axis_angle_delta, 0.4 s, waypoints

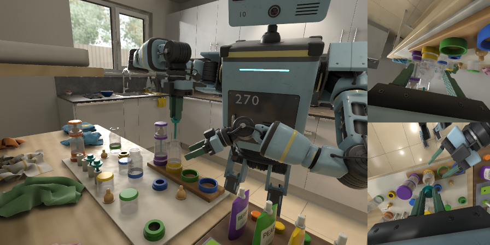R 350 -234 236, 1 0 -100, 26 97 0, 19. L 331 -178 102, 29 -81 -51, 95 32 1, 72. Base. Camera 907 128 380, -83 -49 -25, -51 86 3

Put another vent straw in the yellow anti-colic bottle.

right position: 0.1 -0.1 -3.3; rotation: 0.04 0.02 1.00 0.5; gripper: 1.4
left position: 0.0 0.0 0.0; rotation: -0.36 -0.10 0.93 0.1
base: 0.0 0.0 0.0
